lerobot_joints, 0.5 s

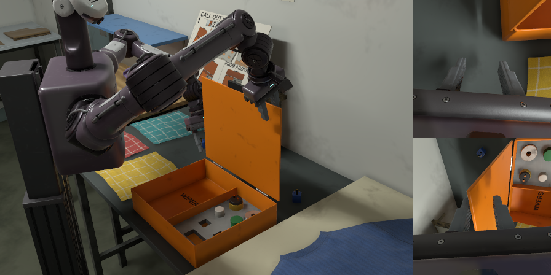R joints 140 44 -118 99 -67 34 33, 537 -162 1144, 26 31 -91, -84 -39 -37, 32. L joints 101 72 -115 120 -52 7 -116, 425 201 866, 12 -43 -90, -96 -28 0, 49. Torso joints 683. Base. Camera 175 -1244 1646, 15 88 -45, 98 -20 -6
{"right_j1.pos": 140.5, "right_j2.pos": 44.4, "right_j3.pos": -118.1, "right_j4.pos": 98.9, "right_j5.pos": -67.1, "right_j6.pos": 33.8, "right_j7.pos": 33.5, "right_grip.pos": 29, "left_j1.pos": 100.9, "left_j2.pos": 72.1, "left_j3.pos": -115.3, "left_j4.pos": 120.1, "left_j5.pos": -51.7, "left_j6.pos": 7.4, "left_j7.pos": -116.5, "left_grip.pos": 44, "t1.pos": 683.4, "forward.pos": 0.0, "left.pos": 0.0, "turn_left.pos": 0.0}

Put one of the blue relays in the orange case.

{"right_j1.pos": 146.3, "right_j2.pos": 57.4, "right_j3.pos": -118.1, "right_j4.pos": 113.7, "right_j5.pos": -70.1, "right_j6.pos": 31.2, "right_j7.pos": 35.3, "right_grip.pos": 29, "left_j1.pos": 95.0, "left_j2.pos": 56.4, "left_j3.pos": -112.6, "left_j4.pos": 111.5, "left_j5.pos": -45.0, "left_j6.pos": 2.8, "left_j7.pos": -104.7, "left_grip.pos": 44, "t1.pos": 684.4, "forward.pos": 0.0, "left.pos": 0.0, "turn_left.pos": 0.0}
